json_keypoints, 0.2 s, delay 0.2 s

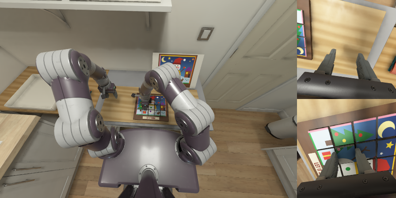R 372 47 47, 0 0 -100, 100 0 0, 44. L 384 290 163, 1 0 -100, 0 100 0, 53. Base. Camera 10 5 771, 51 3 -86, 5 -100 0
{"right": {"points": [371.8, 46.2, 166.6, 340.0, 46.8, 46.6, 404.1, 46.6, 46.7]}, "left": {"points": [382.9, 289.5, 283.4, 384.0, 326.6, 163.5, 384.2, 253.5, 163.2]}, "base": [0.0, 0.0, 0.000]}

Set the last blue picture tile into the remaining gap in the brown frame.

{"right": {"points": [372.0, 47.5, 166.8, 332.6, 47.0, 46.7, 411.7, 46.7, 46.9]}, "left": {"points": [382.9, 289.5, 283.3, 384.1, 326.6, 163.5, 384.2, 253.5, 163.2]}, "base": [-0.2, 0.2, 0.000]}
